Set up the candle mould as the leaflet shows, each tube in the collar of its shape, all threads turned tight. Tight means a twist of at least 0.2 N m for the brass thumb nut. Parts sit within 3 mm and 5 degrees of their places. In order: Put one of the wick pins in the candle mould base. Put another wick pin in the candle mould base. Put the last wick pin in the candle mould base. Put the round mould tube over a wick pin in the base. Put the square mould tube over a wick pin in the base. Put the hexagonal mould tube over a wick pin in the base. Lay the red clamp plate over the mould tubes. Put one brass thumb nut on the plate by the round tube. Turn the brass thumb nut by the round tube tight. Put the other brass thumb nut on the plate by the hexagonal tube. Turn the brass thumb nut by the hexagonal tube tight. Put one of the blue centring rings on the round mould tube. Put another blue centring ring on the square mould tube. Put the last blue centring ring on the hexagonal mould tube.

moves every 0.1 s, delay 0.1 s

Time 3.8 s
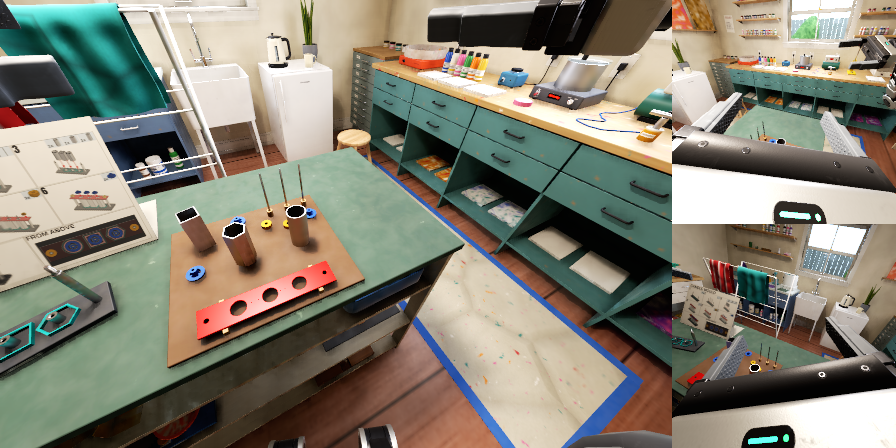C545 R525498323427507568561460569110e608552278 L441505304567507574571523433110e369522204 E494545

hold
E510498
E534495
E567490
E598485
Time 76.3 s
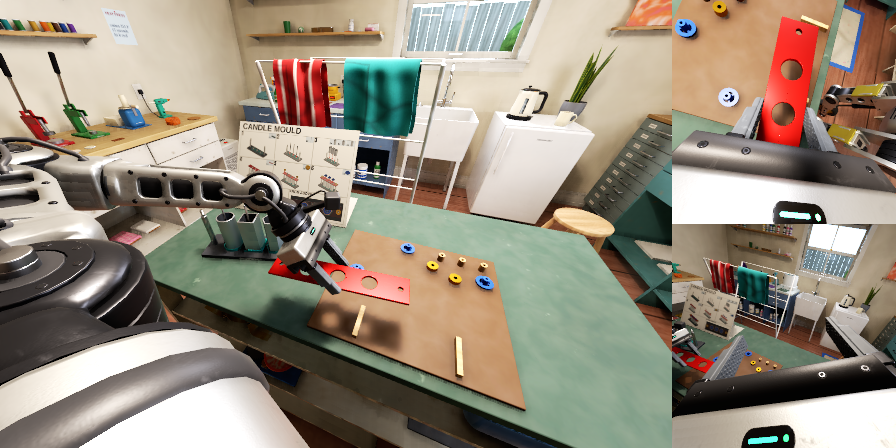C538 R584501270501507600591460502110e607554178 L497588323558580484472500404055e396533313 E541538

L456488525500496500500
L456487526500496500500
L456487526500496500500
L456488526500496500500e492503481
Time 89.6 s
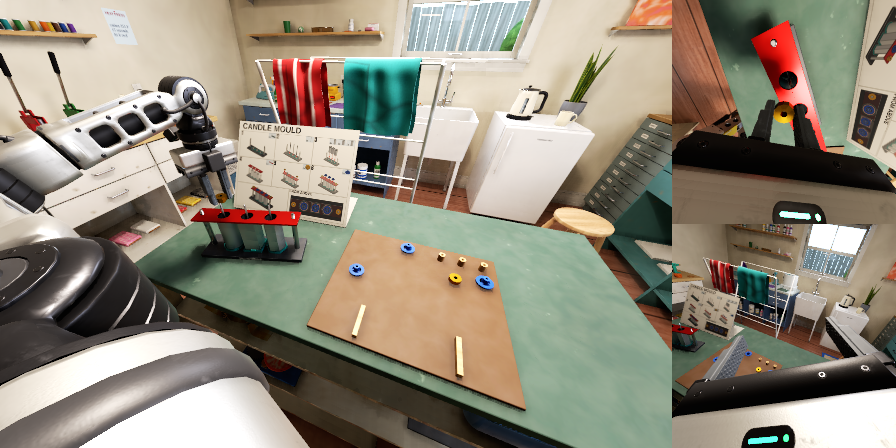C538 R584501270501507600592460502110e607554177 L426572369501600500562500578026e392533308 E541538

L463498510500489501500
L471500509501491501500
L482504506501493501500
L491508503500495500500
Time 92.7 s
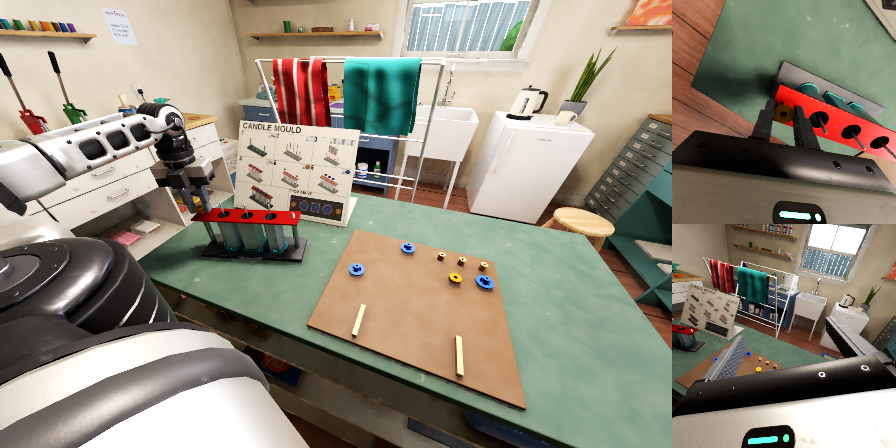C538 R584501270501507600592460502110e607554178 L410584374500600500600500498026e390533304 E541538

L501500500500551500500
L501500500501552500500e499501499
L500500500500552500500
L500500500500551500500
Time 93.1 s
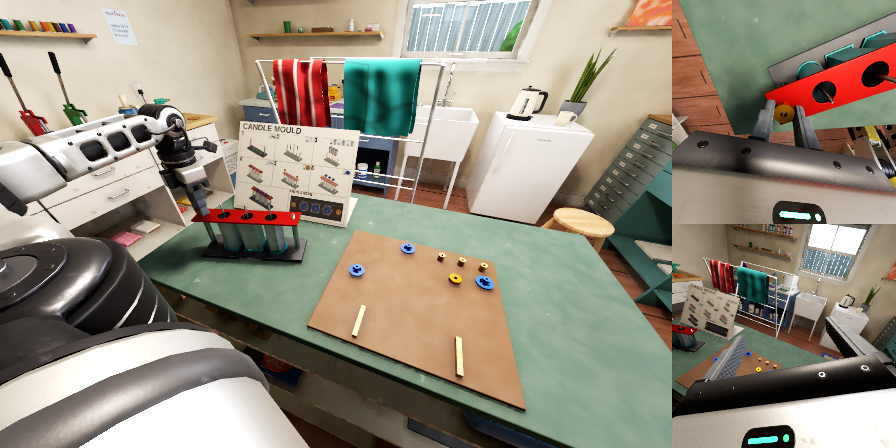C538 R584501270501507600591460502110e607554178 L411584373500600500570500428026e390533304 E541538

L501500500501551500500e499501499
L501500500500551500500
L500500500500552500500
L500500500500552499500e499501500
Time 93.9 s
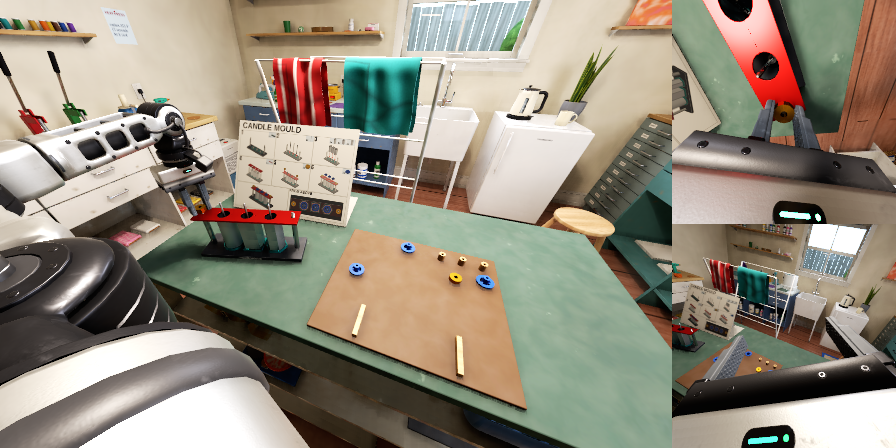C538 R584500270501507600592460502110e608554178 L411583373500600500428500430026e390532304 E541538

L500500500500552500500
L500500500500548500500
L500500500500529500500
L500500500500510500500
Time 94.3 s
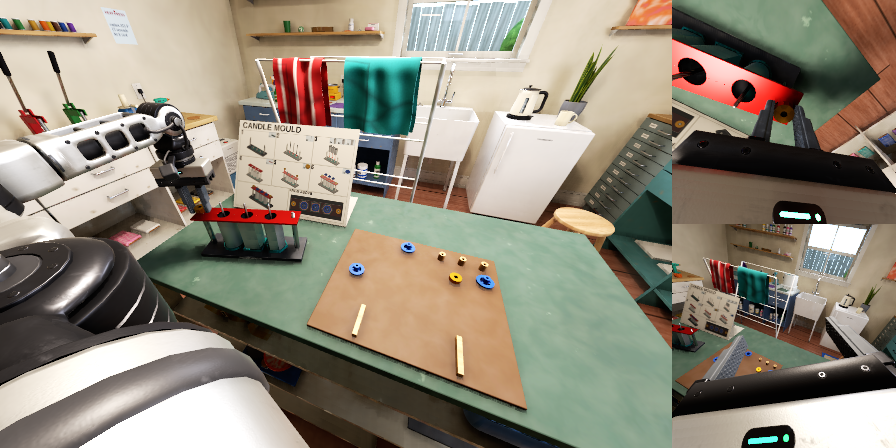C538 R584500270501507600591460502110e608554178 L411583373500600500400500500026e390532304 E541538

hold
hold
L500500500500500500512
hold
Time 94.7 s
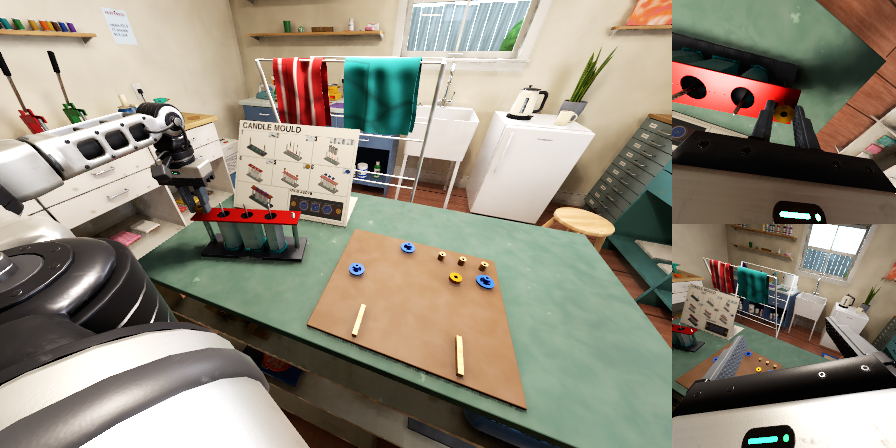C538 R584500270501507600592460502110e608554178 L410583373500600500400500509026e390532304 E541538

hold
hold
L500500500500496500500
L500500500500477500500
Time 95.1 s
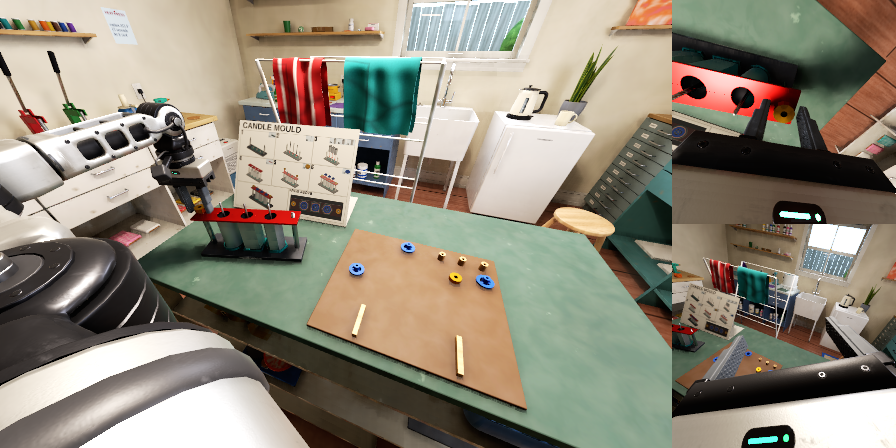C538 R584500270501507600592460502110e608554178 L410583373500600500400500508038e390532304 E541538

L500500500500457500500e499502500
L500500500500448500500
L500500500500447500500
Re499500500 L500500500500446500500e500502500
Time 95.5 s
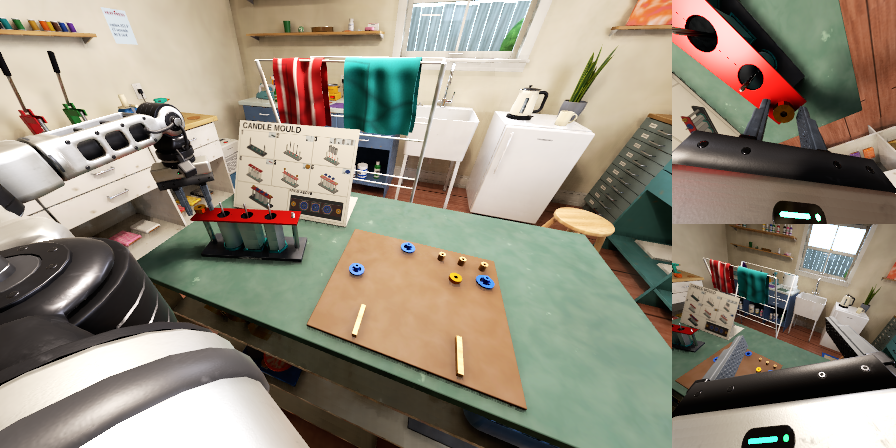C538 R584500270501507600592460502110e608554178 L411583373500600500415500447038e390533304 E541538

L500500500500446500500
L500500501500446500500
L500500501500446500500
L501499500500447500500e499501500
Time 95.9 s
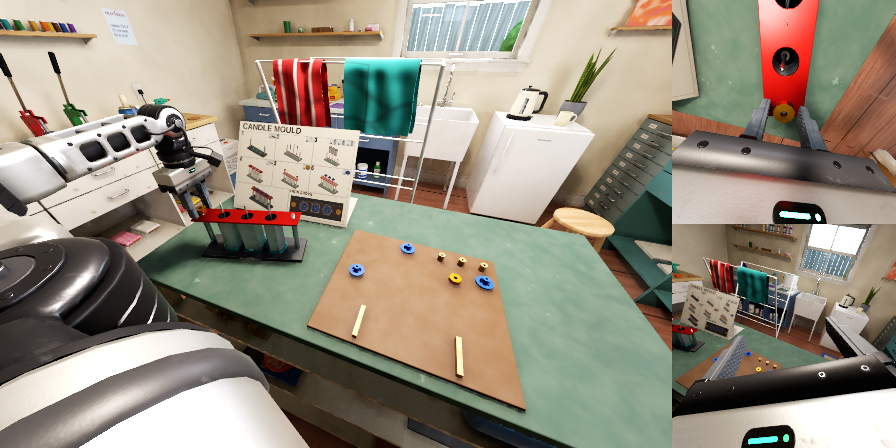C538 R584501270501507600591460502110e607555178 L410584373500600500472500404038e390533304 E541538

L500499500500447500500
L500500500500446500500
L500500500500446500500e499501500
L500500500500446500500
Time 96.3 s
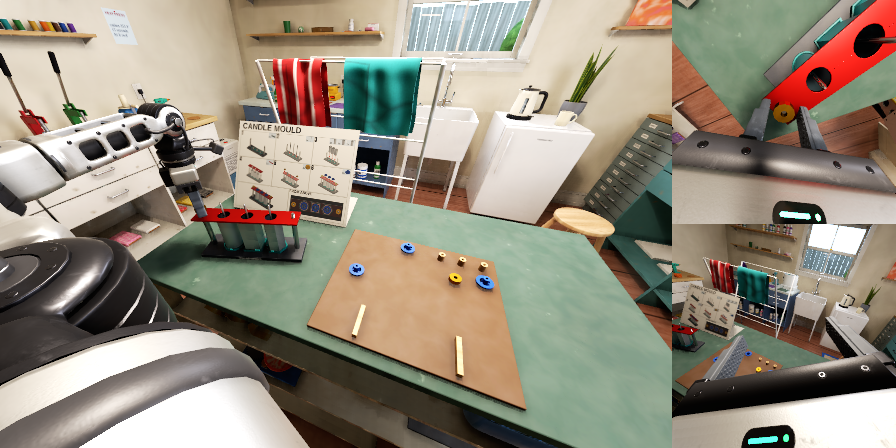C538 R584501270501507600592460502110e608554178 L411583373500600500560500420038e390533304 E541538

L500500501500446500500
L500500500500447500500e499501500
L500500500500447500500
L500500500500446500500
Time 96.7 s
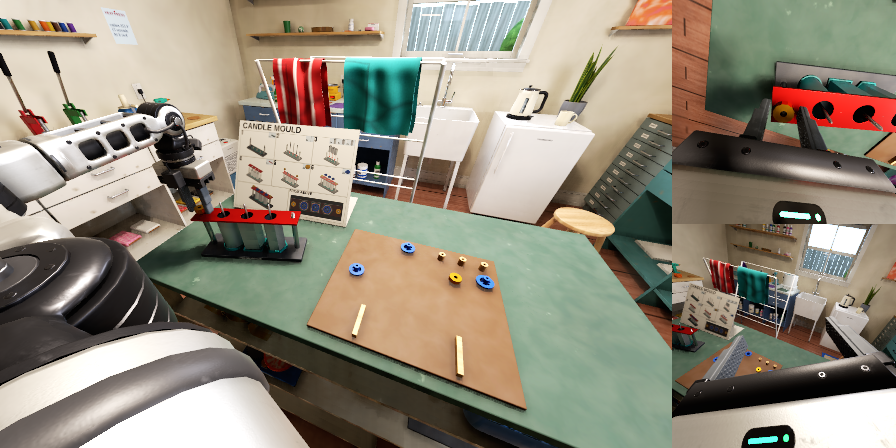C538 R584501270501507600591460502110e608554178 L411583373500600500599500489038e390533304 E541538

Re499500500 L500500500500446500500e500502500
L500500500500447500500
L500500500500447500500
L500500500500446500500
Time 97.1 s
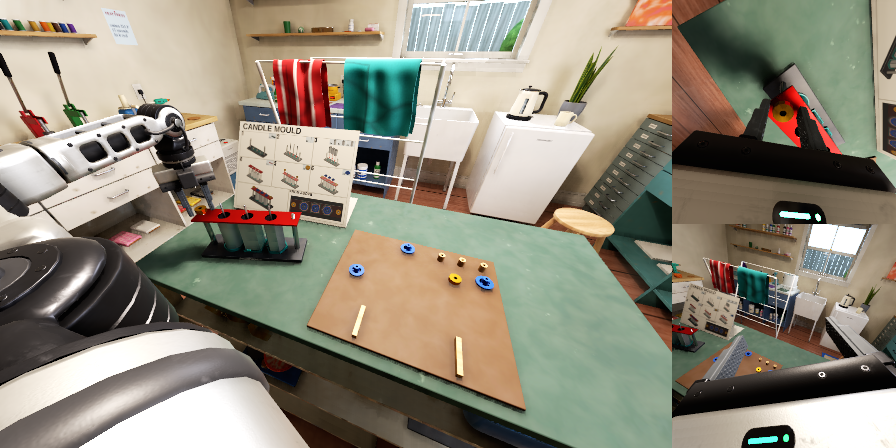C538 R584501270501507600592460502110e607555178 L411584373501600500576499565038e390534304 E541538

L500500500500446500500e499501501
L500500500499446500500
L500500500499446500500
L500500500500447500500e499501500
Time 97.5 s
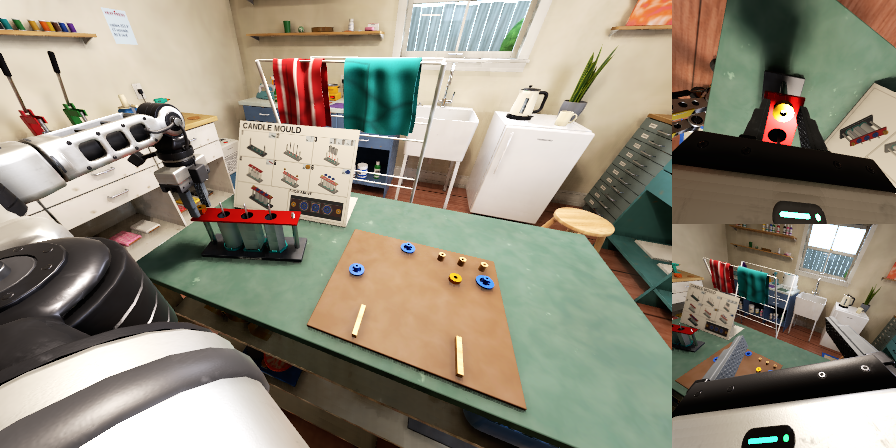C538 R584501270501507600592460502110e608554179 L411583373500600500513500599038e390533304 E541538

L500500500500447500500
L500500500500446500500
Re499500500 L500500500500450500500e500501500
L500500500500469500500
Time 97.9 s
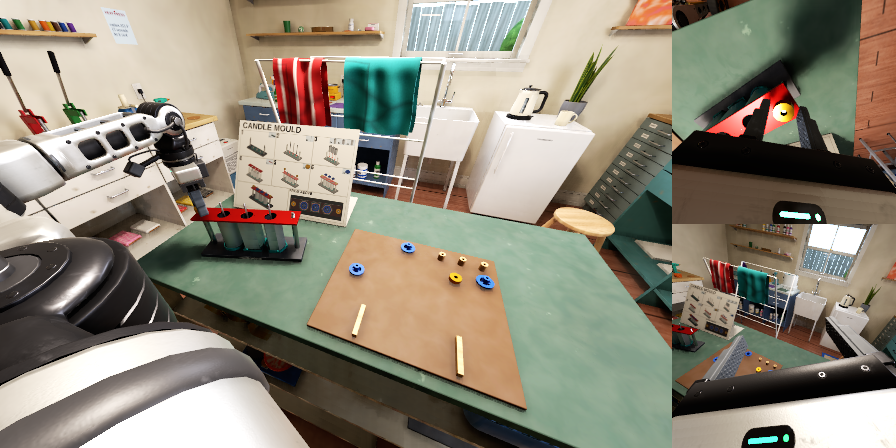C538 R584500270501507600592460502110e608554179 L411583374500600500437500577038e390533304 E541538

L500500500
hold
L500500500500500500500
L500500500
hold
L500500500500500500462
hold
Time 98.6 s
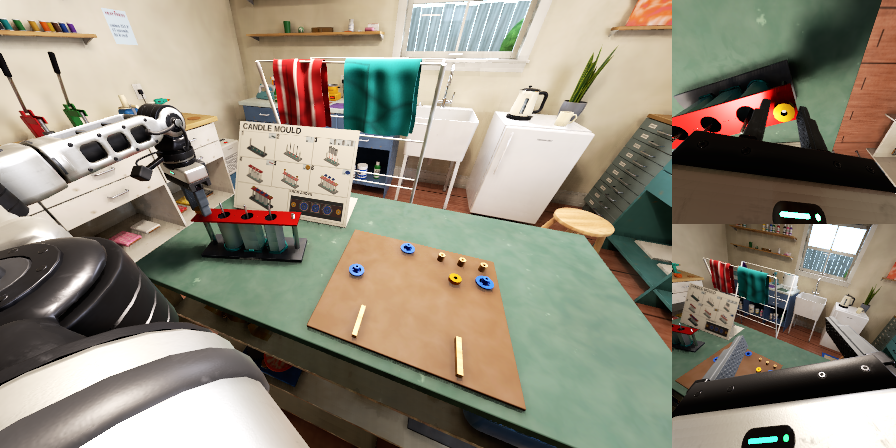C538 R584501270501507600592460502110e607555179 L411584373500600500418500557038e390534304 E541538

hold
hold
L500500500500504500500
L500500500500523500500
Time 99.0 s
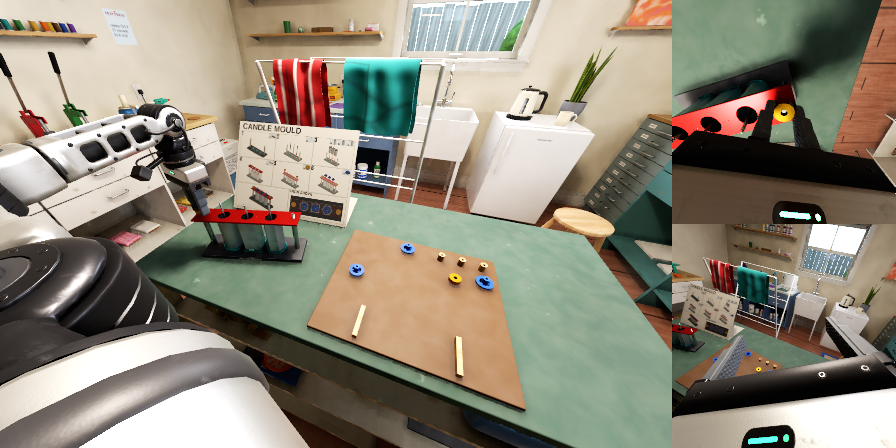C538 R584501270501507600592460502110e607555179 L411584373500600500418500557026e390534304 E541538

L500500500500543500500
L500500500500552500500e500501500
L500500500500554500500
L500500500500554500500
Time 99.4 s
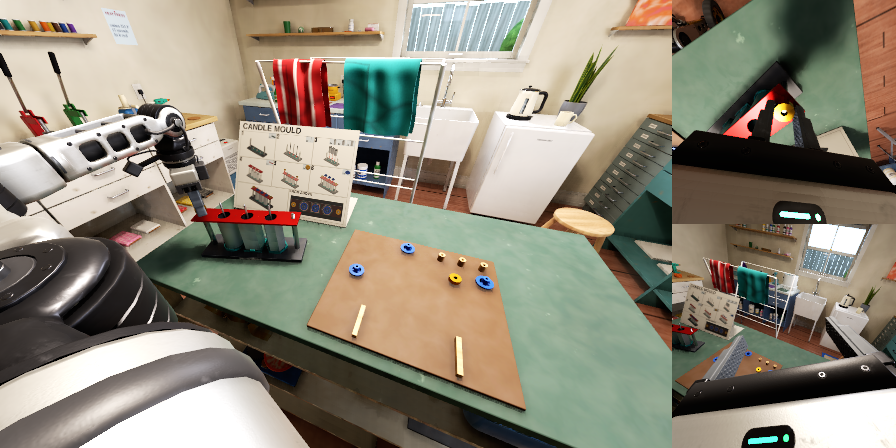C538 R584501270501507600591460502110e608555179 L411583373500600500460500591026e390533304 E541538

L500500500500554500500e499500500
L500500501500554500500
L500500501500554500500
L500500501500553500500e500501501
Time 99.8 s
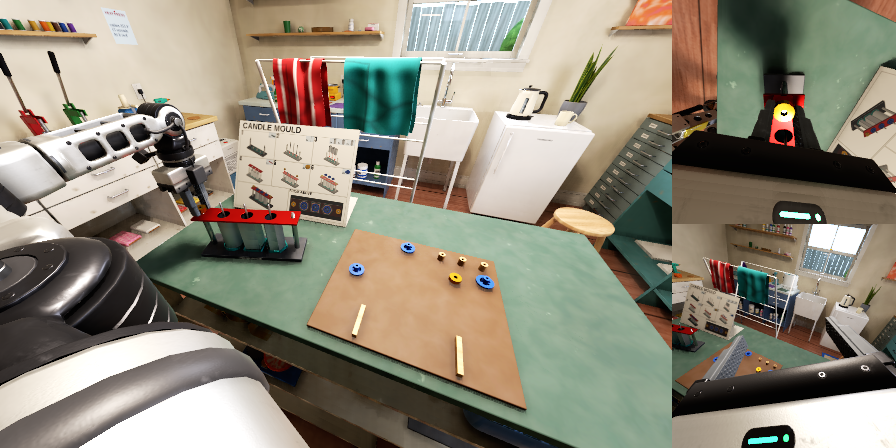C538 R584501270501507600592460502110e608554179 L411583373500600500540500592026e390533304 E541538

Re499498497 L500500501500553500500
L500500501500554500500e499501500
L500500501501554500500
L500500501501554500500
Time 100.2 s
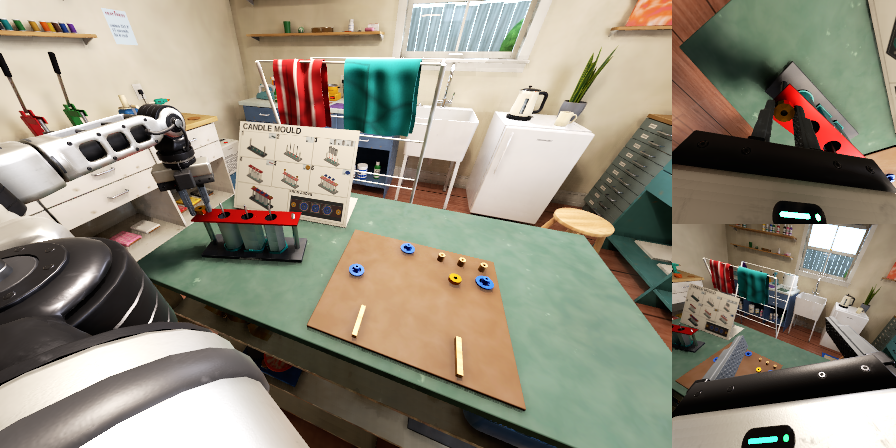C538 R584501270501507600591460502110e608555178 L411584373500600500594500533026e390533304 E541538

L500500501500554500500e499500500
L501500501500554500500
L501500501501554499500
L501500501501554499500e499501500
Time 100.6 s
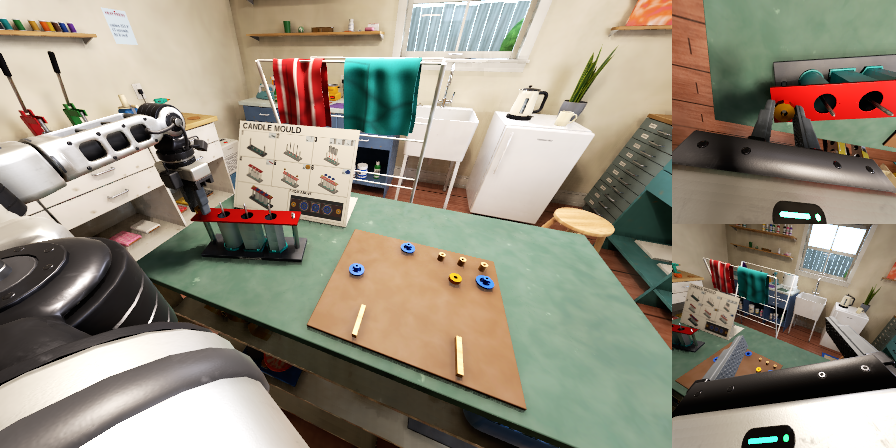C538 R584501270501507600592460502110e608554179 L410583373500600500589500453026e390533304 E541538

L501500501500554500500
L501500501500554500500
L501500501500554499500e500501501
L501500501500554500500
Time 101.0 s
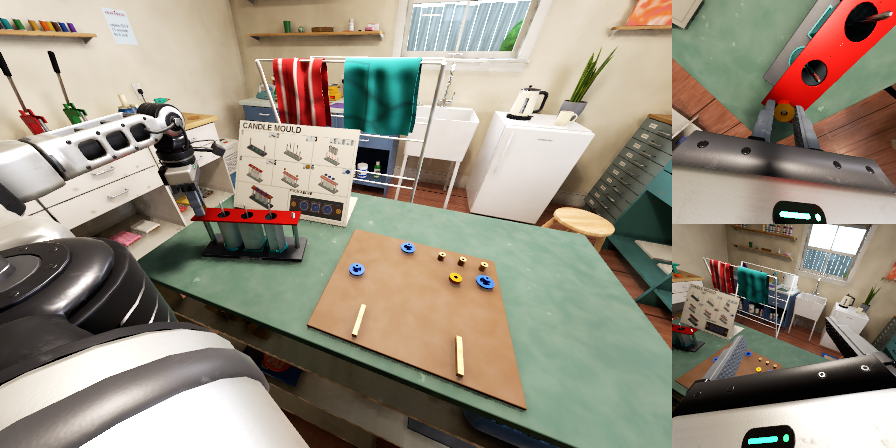C538 R584501270501507600591460502110e608554179 L410583373500600500526500403026e390532304 E541538

L501500501500554500500
L501500501500554499500e499501500
L501500500500554499500
L501500500500554500500
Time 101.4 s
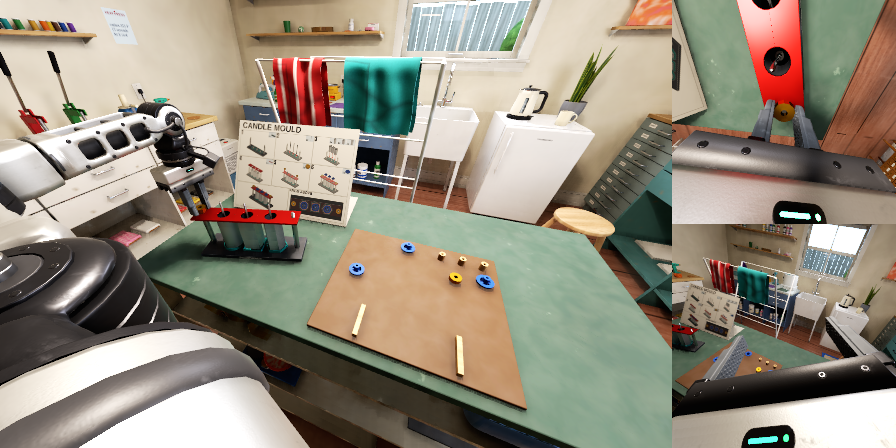C538 R584500270501507600592460502110e608554179 L410583373500600500447500415026e390533304 E541538

L501500500500554500500
Re499500500 L501500500500554500500e500503500
L501500500500550500500
L501500500500531500500
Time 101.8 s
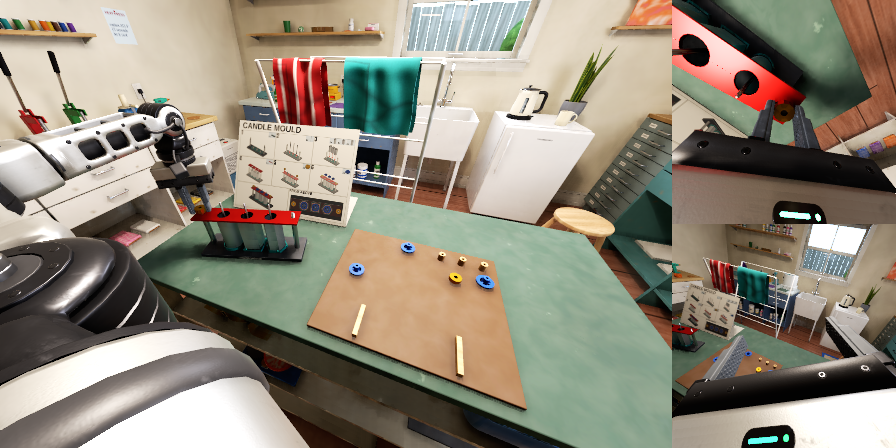C538 R584501270501507600592460502110e608554179 L410584373500600500402500482026e390533304 E541538

hold
hold
L501500500500500500500
L500500500500500499512
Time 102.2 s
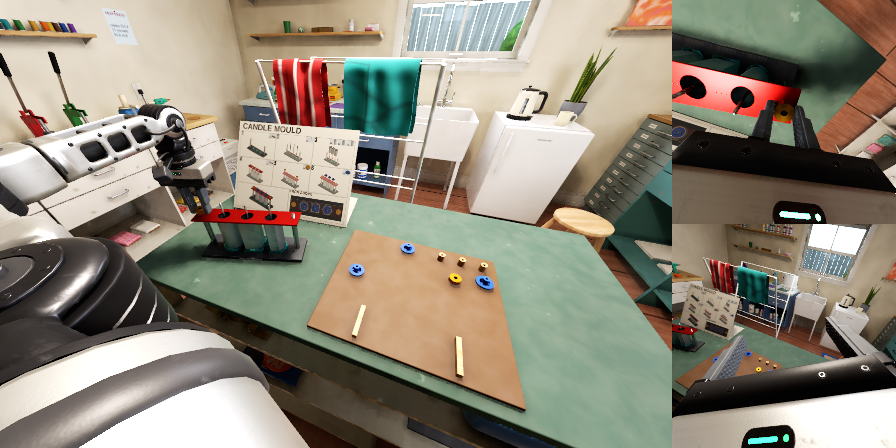C538 R584501270501507600591460502110e608555179 L411584373500600500400500509026e390533304 E541538

hold
hold
L500500500
L500500500500496500500
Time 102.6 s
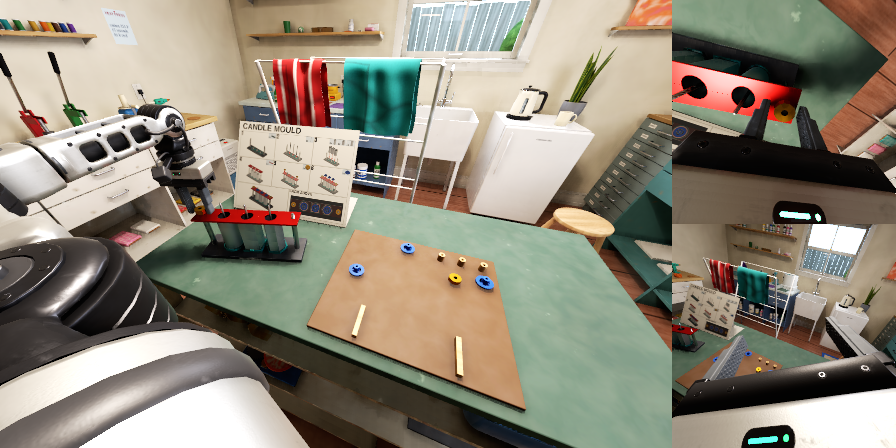C538 R584501270501507600592460502110e607555179 L411584373501600500400501509038e390533304 E541538

L500500500500477501500
L500500500500457500500
L500500500500448500500e499501500
L500500500500446500500
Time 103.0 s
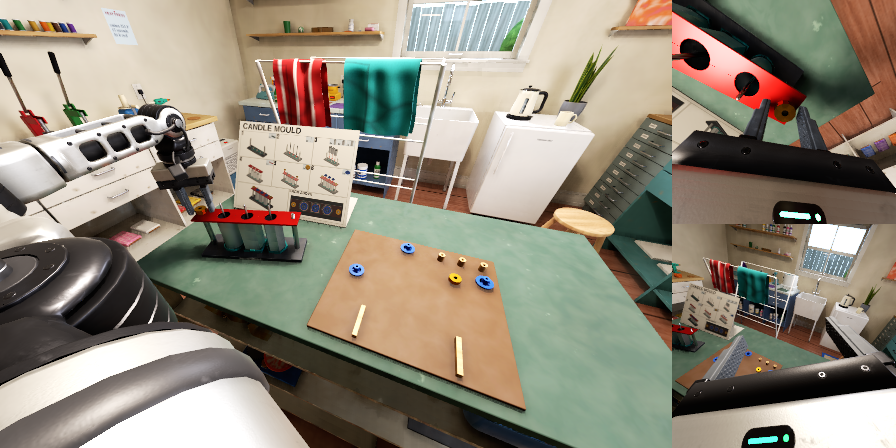C538 R584501270501507600591460502110e607555179 L411584374500600500406500466038e390533304 E541538

L500500500500447500500
L500500499500447500500e499501500
L500500499500446500500
L500500500500446500500
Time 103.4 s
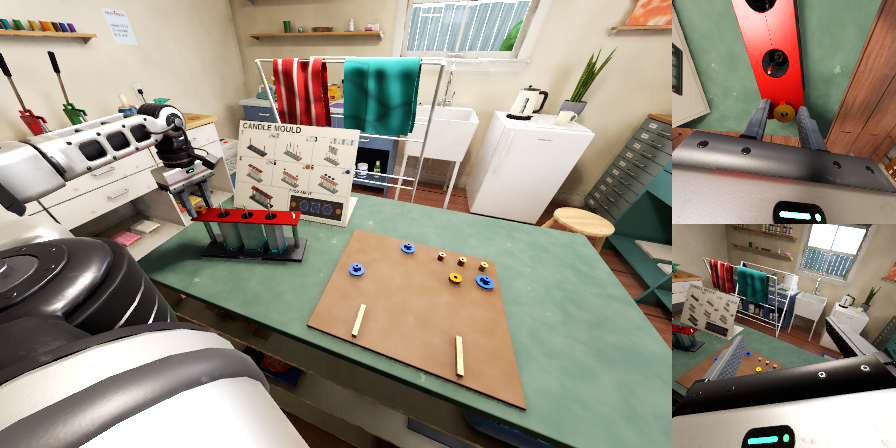C538 R584501270501507600591460502110e608554179 L411583373500600500461500408038e390533304 E541538

Re499500500 L500500500500446499500e500501500
L500500500500446499500
L499500500500447500500
L500500500500447500500e500501500
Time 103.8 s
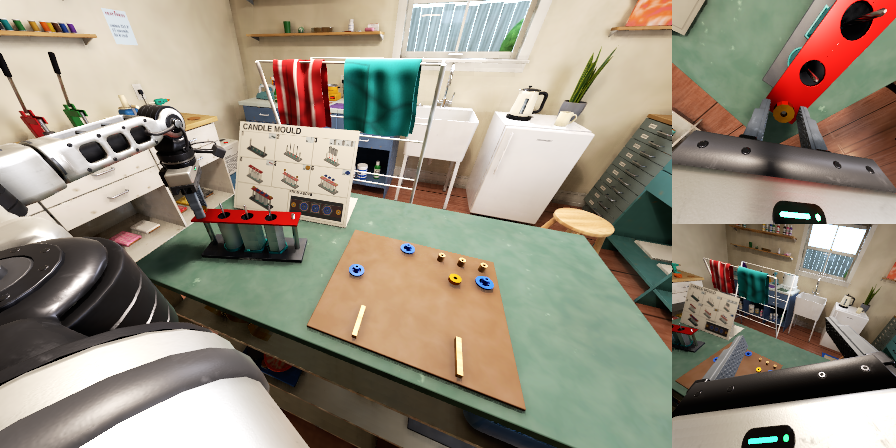C538 R584501270501507600592460502110e607555179 L411584373501600500541500409038e390534304 E541538

L500500500500446500500
L500500500500446500500
L500500500500446500500e499500501
L500500500500447500500
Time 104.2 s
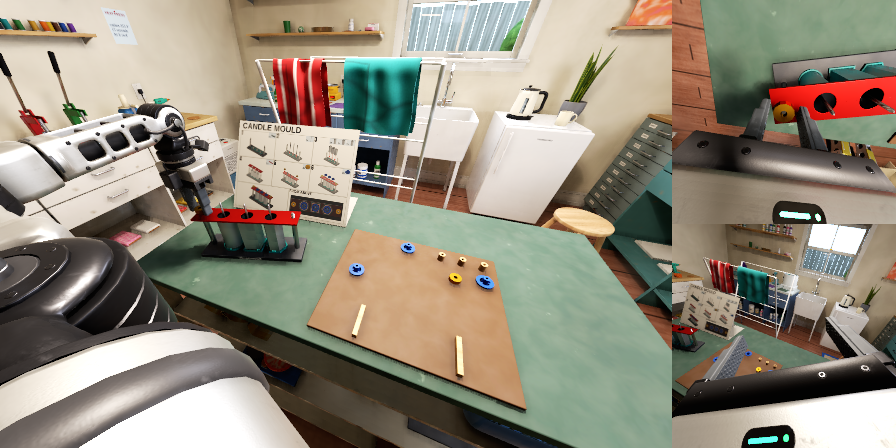C538 R584501270501507600592460502110e608555179 L411584373500600500591500459038e390533304 E541538

L500500500500447500500
L500500500499446500500e499501501
L500500500500446500500
L500500500500446500500
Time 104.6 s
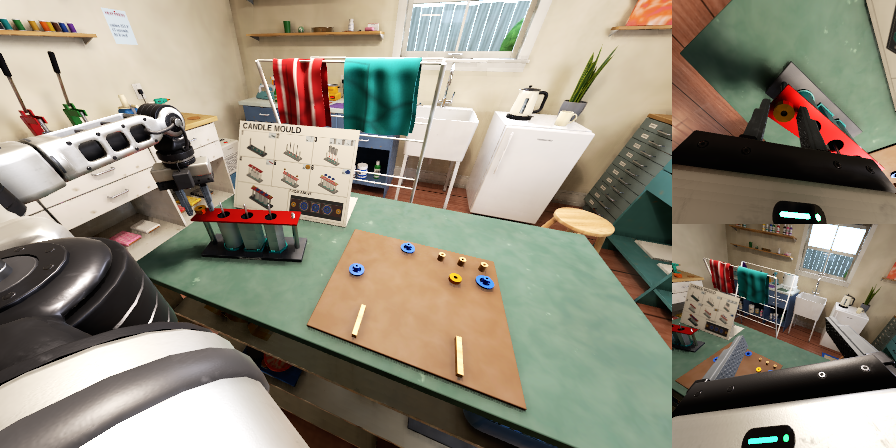C538 R584501270501507600592460502110e608555179 L411584373500600500588500548038e390533304 E541538

L500500500500446500500e499501500
Re500499496 L500500500500447500500
L500500500500447500500
L500500500500446500500e499501501
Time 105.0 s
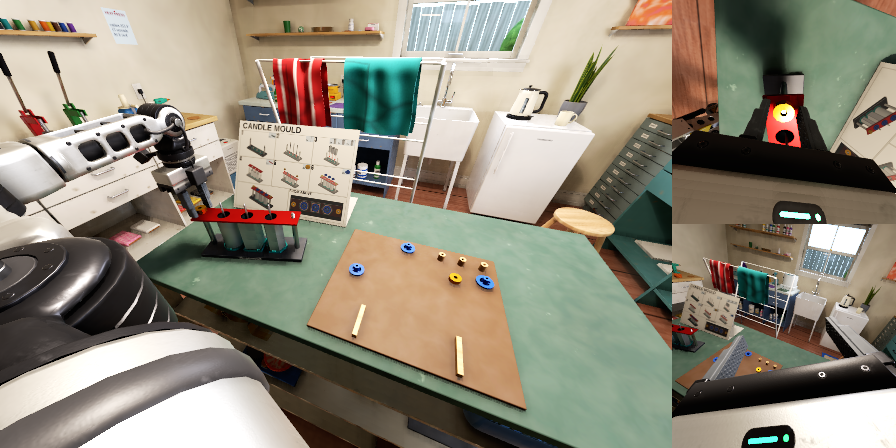C538 R584501270501507600591460502110e608555178 L411584373500600500525500597038e390533304 E541538

L500500500500446500500
L500500500500447500500
Re500501500 L500500500500447499500e500502501
L500500500500450499500
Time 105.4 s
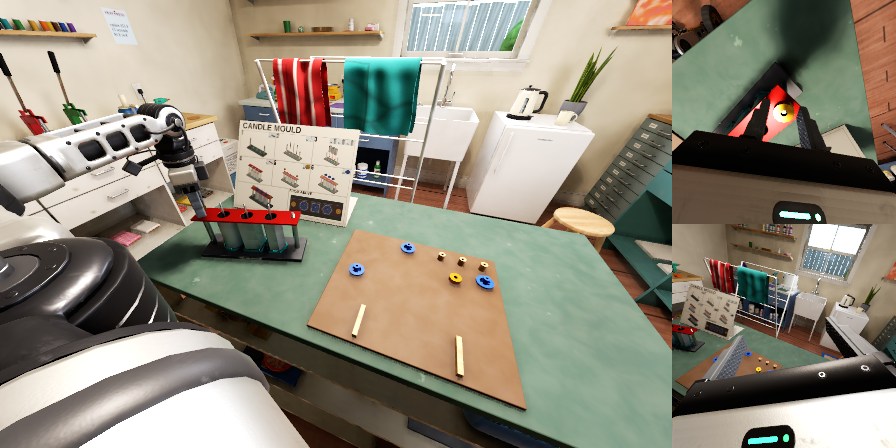C538 R584501270501507600592460502110e608554178 L411584373500600500446500584038e390533304 E541538

L500500500499469500500
L500500500500489500500
hold
hold
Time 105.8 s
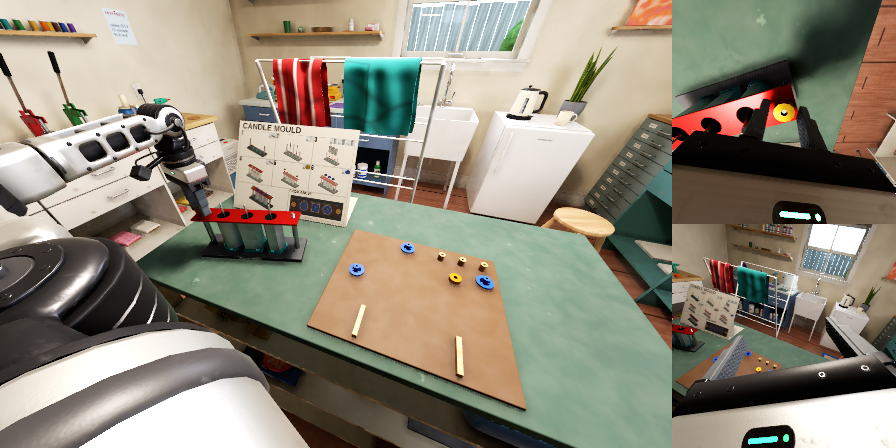C538 R584501270501507600592460502110e607554178 L411584373500600500418500558038e390533304 E541538

L500500500500501500462
hold
hold
hold
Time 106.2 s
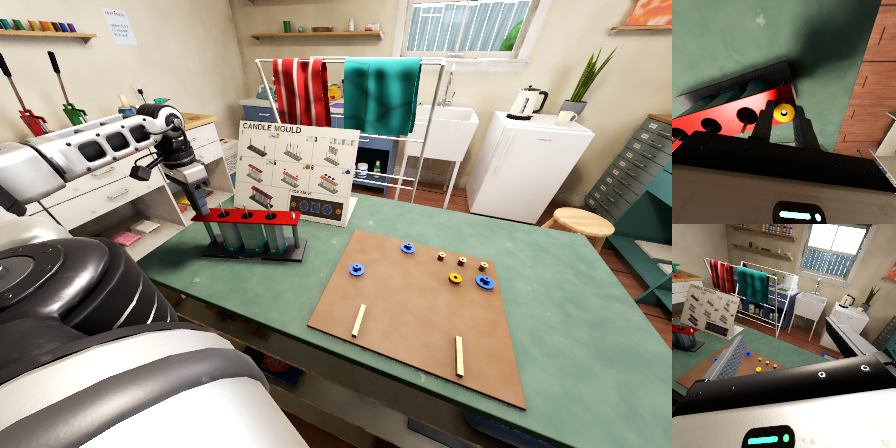C538 R584501270501507600592460502110e608554178 L411584373501600500419500558026e390533304 E541538

L500500500500503500500
L500500500500522500500
L500500500500543500500
L500500500500552500500e499501501
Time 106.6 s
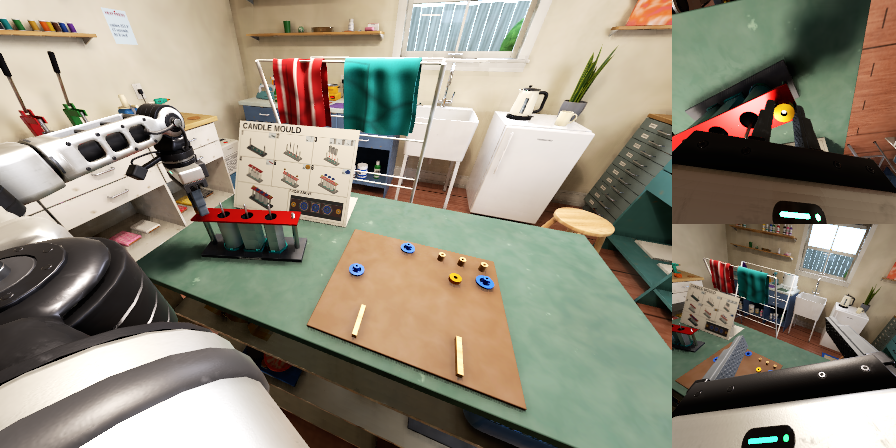C538 R584501270501507600592460502110e608554178 L411584373501600500435500576026e390533304 E541538

L500500500500554500500
L500500500500554501500
L500500500500554500500e500501500
L500500500500554500500
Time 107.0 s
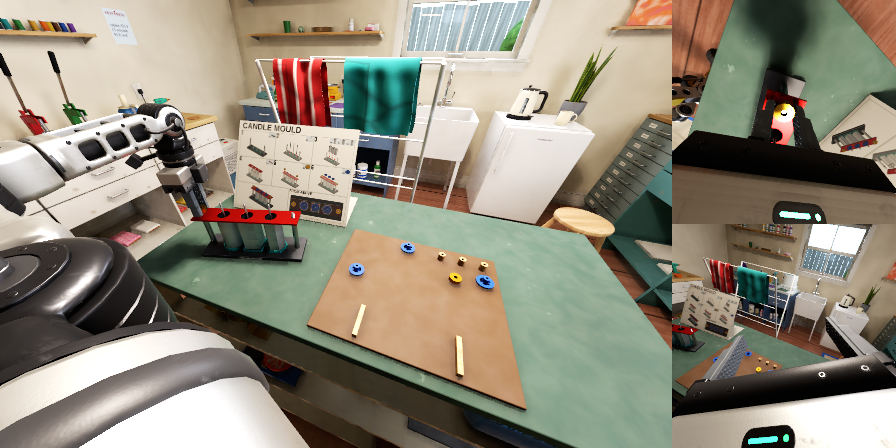C538 R584501270501507600591460502110e608554179 L411583373500600500511500599026e390533304 E541538

L500500500501554500500
L500500500501554500500
Re499500500 L500500500500553500500e500502500
L500500501500553500500
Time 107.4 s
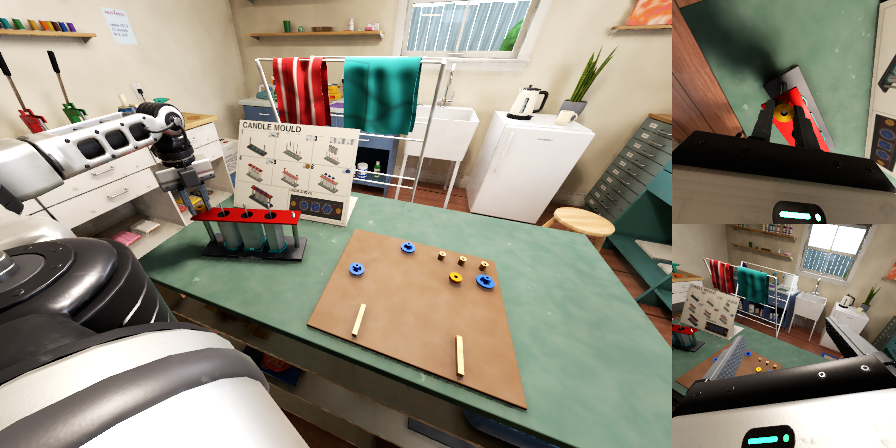C538 R584500270501507600592460502110e608554179 L411583373500600500580500560026e390532304 E541538

L500500501501554500500
L500500501501554500500
L500500501500554500500e499501500
L500500501500554500500
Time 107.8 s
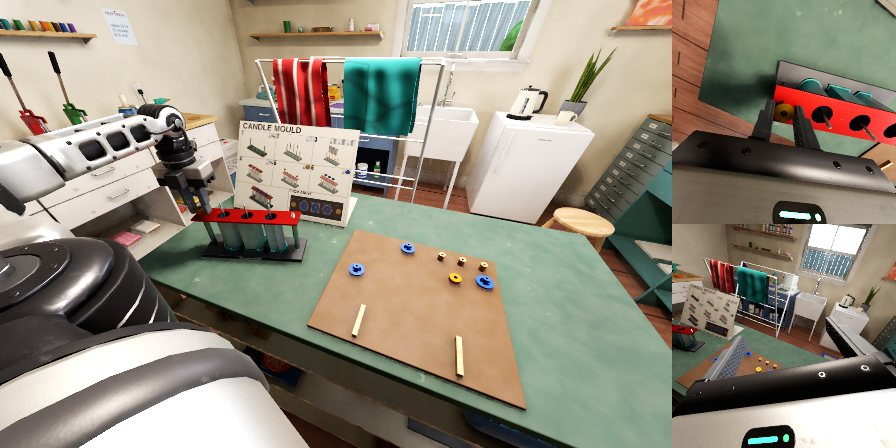C538 R584501270501507600592460502110e608555179 L410584373500600500598500482026e390533304 E541538

L501500501501554500500
L501500501500554499500e499501500
L501500501500554500500
L501500500500554500500
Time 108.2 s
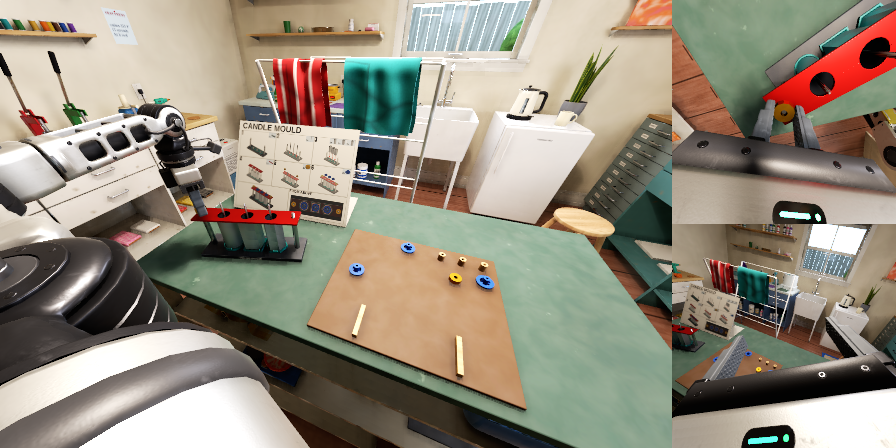C538 R584501270501507600591460502110e608554179 L410584373500600500553500415026e390533304 E541538

L501500500500554499500e499501500
L501500500500554499500
L501500500500553500500
L501500500500553500500e499501501
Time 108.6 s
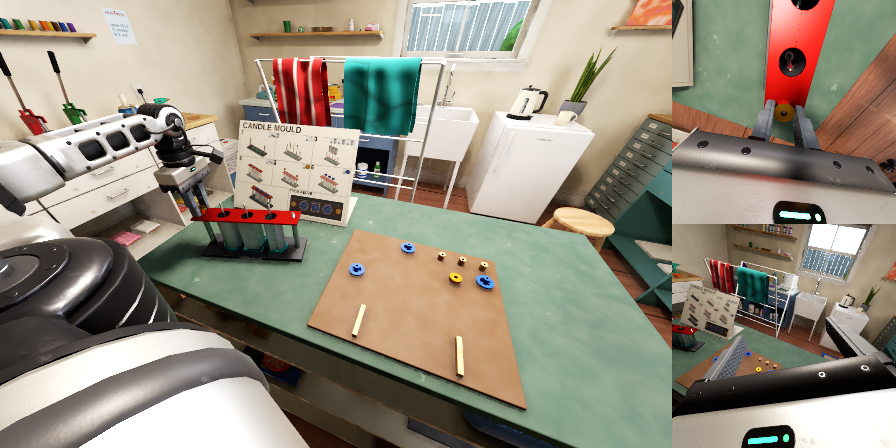C538 R584501270501507600591460502110e608554179 L410584373500600500474500403026e390533304 E541538

L501500500500554500500
L501500500500554500500
L501500500500554500500
L501500500500554500500e499502500
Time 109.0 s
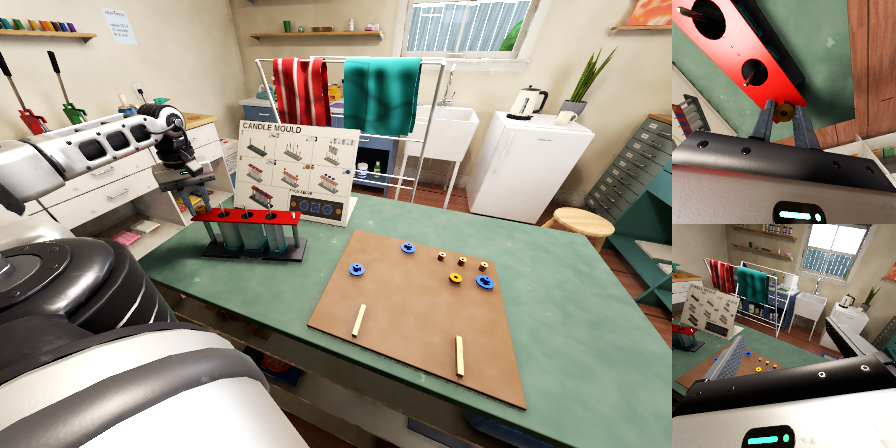C538 R584501270501507600591460502110e608554179 L411584373500600500412500453026e390533304 E541538

L501500500500550500500
L501500500500531500500
L500500500500511500500
hold
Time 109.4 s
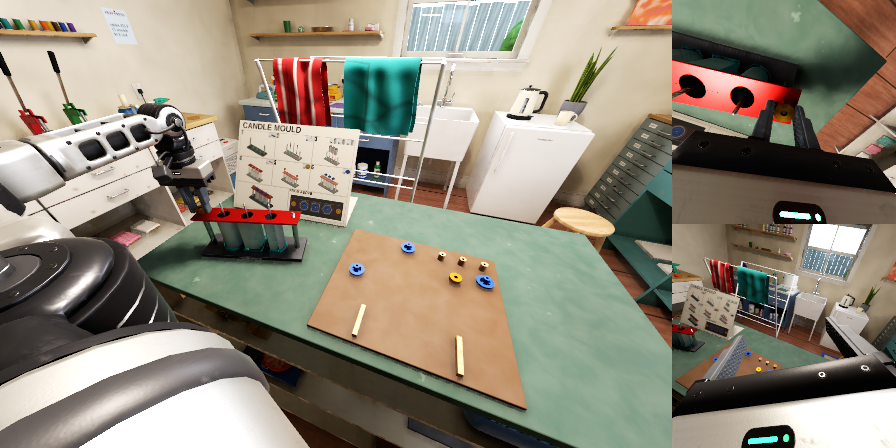C538 R584500270501507600591460502110e608554179 L411584373500600500400500509026e390533304 E541538

hold
L500500500500500500512
hold
hold
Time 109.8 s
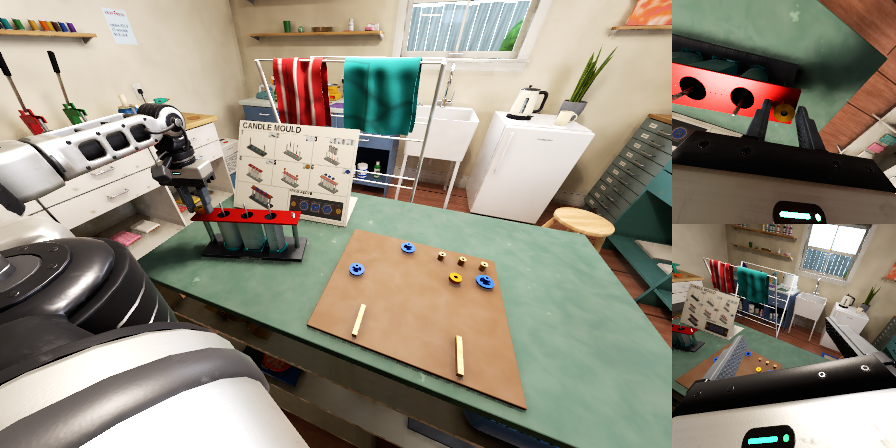C538 R584500270501507600592460502110e608554179 L411584373500600500401500510038e390533304 E541538

hold
L500500500500496500500
L500500500500477500500
L500500500500457500500e499501500
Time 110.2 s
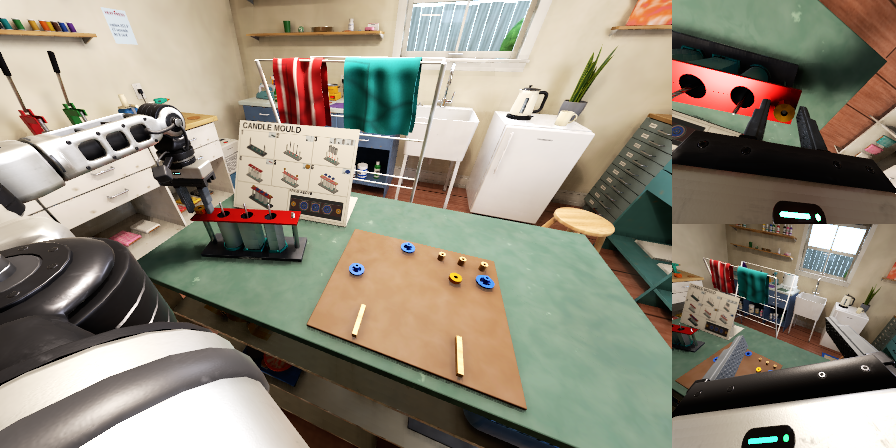C538 R584500270501507600592460502110e608554179 L411584373500600500400500503038e390532304 E541538

L500500500500448500500
L500500500500446500500
L500500500500446500500e499501500
L500500500500446499500
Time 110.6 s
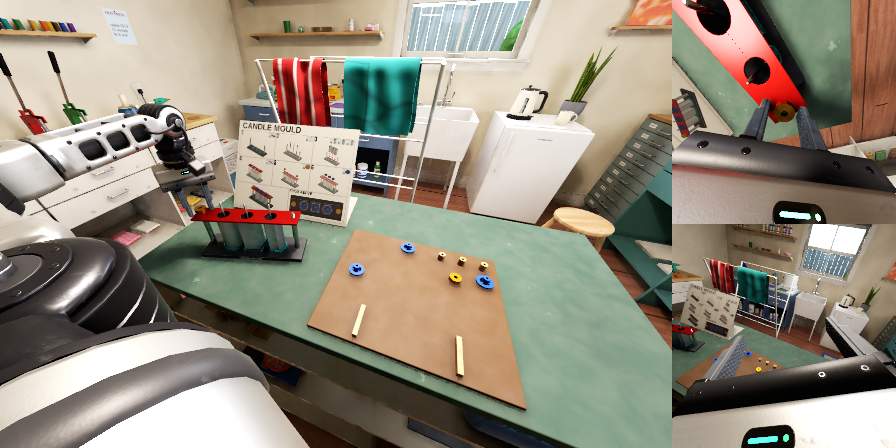C538 R584501270501507600592460502110e608554179 L411584373500600500421500439038e390532304 E541538

L500500500500446499500
L500500500500446500500e499501500
L500500500500447500500
L500500500500447500500
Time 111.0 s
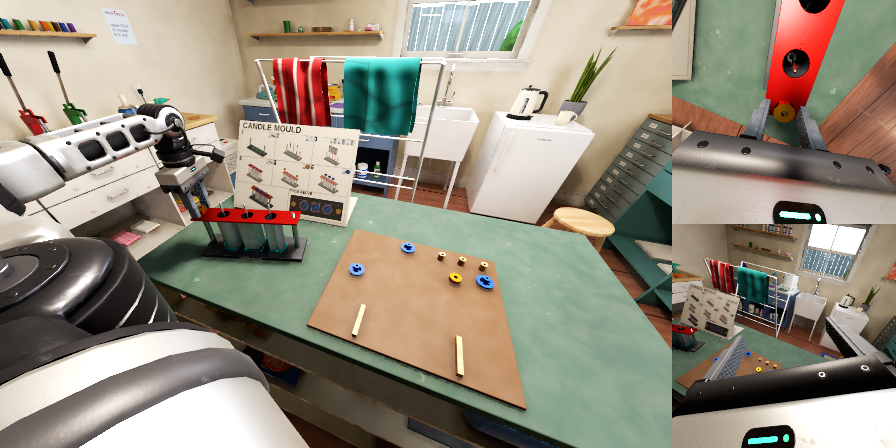C538 R584501270501507600591460502110e608554179 L411584373500600500501500400038e390533304 E541538

L500500499500446500500e499501500
L500500500500446500500
L500500500500446500500
Re499500500 L500500500500447500500e500501500
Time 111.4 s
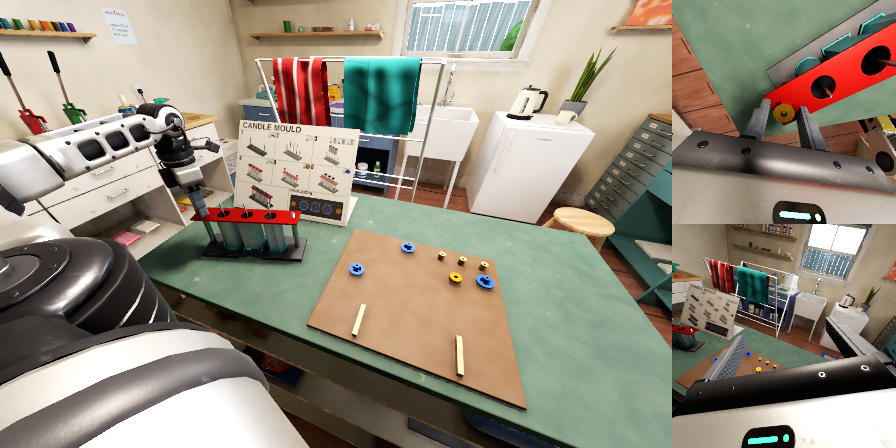C538 R584500270501507600591460502110e608554179 L410583373500600500574500433038e390533304 E541538

L500500500500447500500
L500500500500446500500
L500500500500446500500e499500500
L500500500500446500500
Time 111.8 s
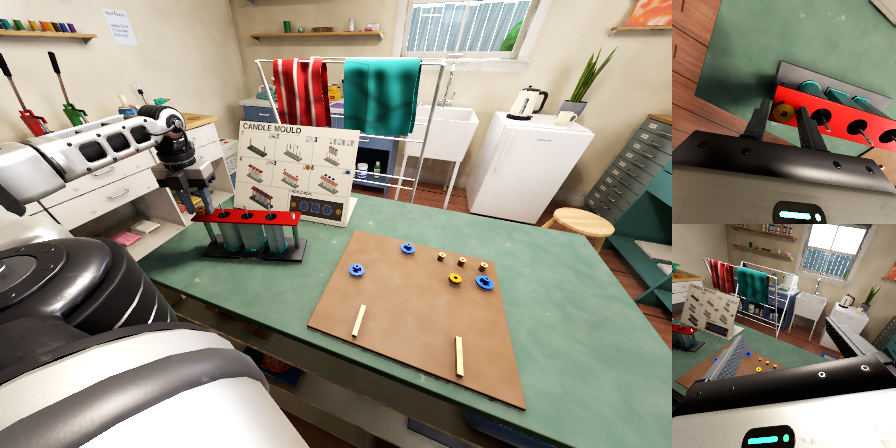C538 R584501270501507600592460502110e607555179 L411584373500600500600500509038e390533304 E541538

L500500500500446500500
L500500500500447500500e499501501
L500500500500447500500
L500500500500446500500
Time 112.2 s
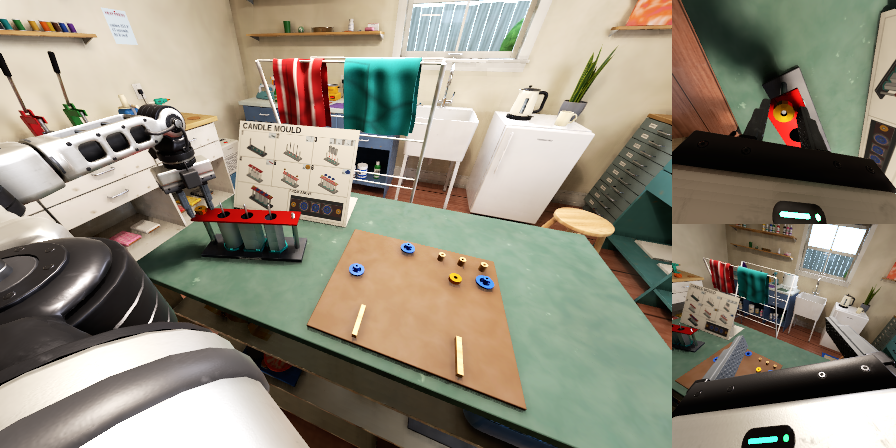C538 R584501270501507600592460502110e608555179 L411584373500600500562500579038e390533304 E541538

L500500500500446499500e500502501
Re500499496 L500500500500447499500
L500500500499447500500e499501501
L500500500499446500500
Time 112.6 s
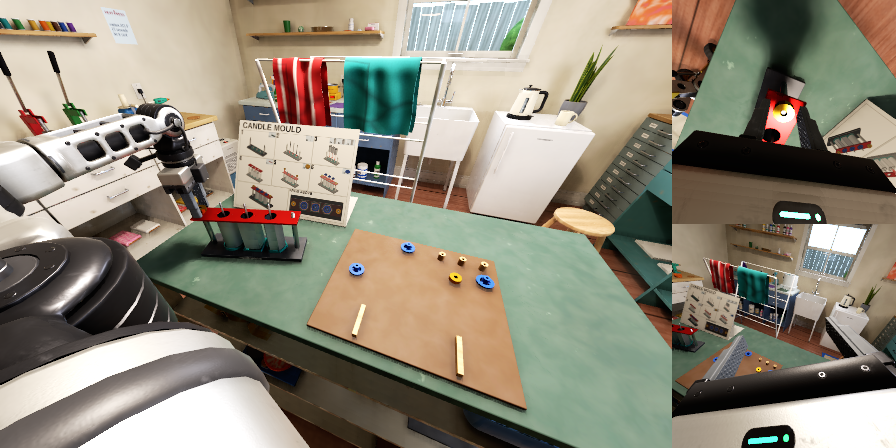C538 R584501270501507600592460502110e608554179 L410584373501600500494500600038e390533304 E541538

L500500500500446500500
L500500500500450500500e499501500
L500500500500469500500
hold
